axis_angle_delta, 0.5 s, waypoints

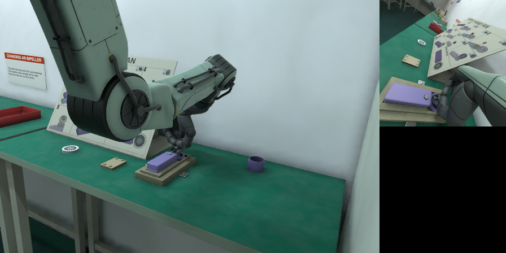R 575 127 50, 0 0 -100, 31 95 0, 0, tips 22 46 126, 25 67 128, 8 52 86, -13 48 76. Camera -90 -336 368, 80 51 -30, 55 -83 5

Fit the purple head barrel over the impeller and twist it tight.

position: 3.0 -5.0 2.1; rotation: -0.19 -0.09 -0.98 0.6; gripper: 3.1; thumb: -0.1 -2.5 0.4; index: -0.4 2.4 0.4; middle: 0.0 0.0 0.3; ring: 0.0 0.0 0.4
